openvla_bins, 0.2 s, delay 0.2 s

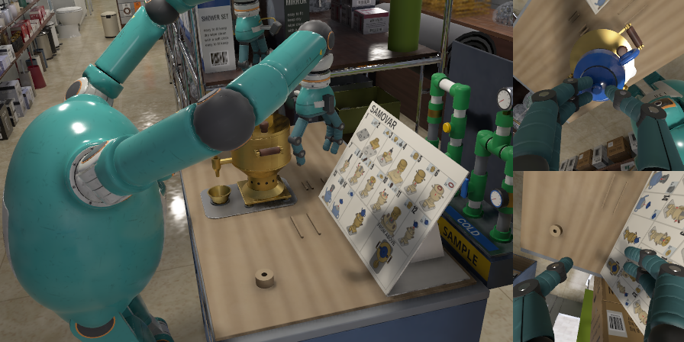R 126 -41 1042, 7 89 46, 78 -33 52, 68, tips 0 -43 146, 12 42 147, -12 42 147. L -5 -248 1251, 11 85 52, -48 50 -72, 15, tips 0 17 145, 12 -16 147, -12 -15 146. Base. Camera 727, -7 -88 -46

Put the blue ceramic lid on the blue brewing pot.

128 128 128 128 128 128 138 128 128 128 128 128 128 128 128 128 128 120 124 128 128 128 42 128 128 128 128 128 128 128 128 128 128 128 128
